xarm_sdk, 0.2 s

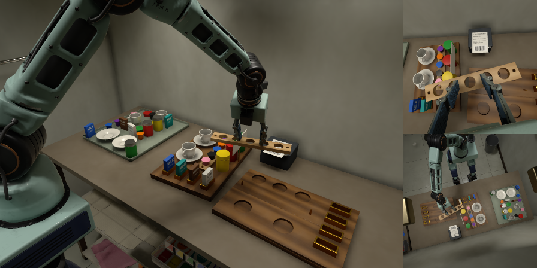R 594 -240 987, 41 12 -90, 27 -96 0, 61. Base. Camera -110 -559 1424, 71 52 -49, 58 -81 -1
arm.set_servo_cartesian([594.2, -239.9, 986.8, -179.8, -25.2, 15.5])
arm.set_gripper_position(373)
base.move(0.0, 0.0, 0.0)

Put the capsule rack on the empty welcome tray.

arm.set_servo_cartesian([584.8, -289.1, 972.8, -179.8, -25.2, 8.0])
arm.set_gripper_position(349)
base.move(0.0, -0.1, 0.0)
